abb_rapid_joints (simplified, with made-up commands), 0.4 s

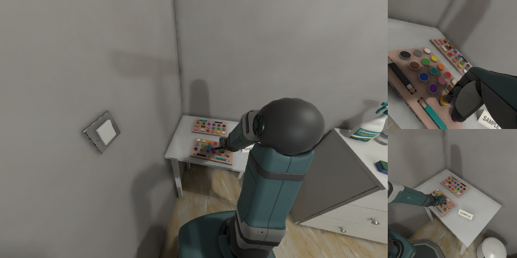R joints 13 12 138 -8 0, 484 -83 43, 2 0 -100, 97 -23 2, 0, tips 21 44 80, 19 39 120, 7 43 75. Torso joints 530. Base. Camera 19 160 687, 72 -11 -68, -15 -99 0
MoveAbsJ [13.0,12.2,138.0,-8.0,0.4], v10, fine, tool0;
g_MoveTo 0.0;
Set_thumb [21.3,44.3,80.1];
Set_index [18.9,38.7,120.4];
Set_middle [6.6,43.5,74.7];
Set_torso [529.7];
Set_base [0.0,0.0,0.0];

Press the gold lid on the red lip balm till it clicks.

MoveAbsJ [13.3,14.4,138.6,-9.9,-0.2], v30, fine, tool0;
Set_thumb [21.0,43.9,80.7];
Set_index [15.7,57.9,126.7];
Set_middle [6.6,43.5,74.6];
Set_torso [528.3];
Set_base [-0.2,0.0,0.0];
